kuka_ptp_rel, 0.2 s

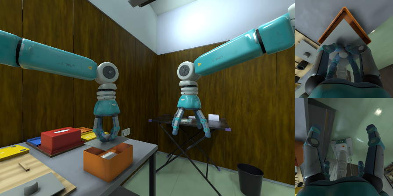R joints 104 34 -102 58 -62 77 5, 594 -154 125, 0 2 -100, -83 -56 -1, 126, tips 0 -73 123, 72 0 123, 0 73 123, -72 0 123. L joints 95 39 -85 73 -79 81 23, 554 135 108, 0 -3 -100, 87 -49 2, 18, tips 0 15 122, 15 0 122, 0 -17 122, -17 0 122. Torso joints 378. Base. Head 0 0. Camera 168 0 242, 100 0 0, 0 -100 0

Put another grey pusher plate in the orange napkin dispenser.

R: PTP_REL {A1 -0.02, A2 0.08, A3 0.00, A4 0.08, A5 0.00, A6 -0.04, A7 -0.02}
L: PTP_REL {A1 -0.48, A2 -0.82, A3 -0.26, A4 -0.59, A5 -0.40, A6 -0.57, A7 0.08}
L: GRIP(3.5)
